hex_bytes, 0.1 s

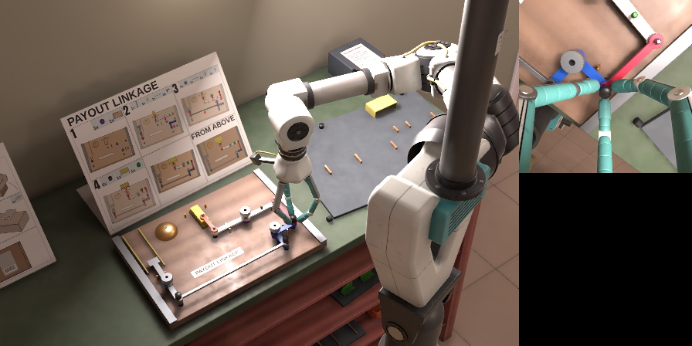R 20 1338 1230, 0 100 0, 68 0 73, 16, tips 0 -15 199, 11 8 199, -13 6 200. Base. Camera 1395, -3 70 72, 100 4 0

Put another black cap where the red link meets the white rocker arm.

8017FF7E1800800800E46800800800800800800800800800800800800
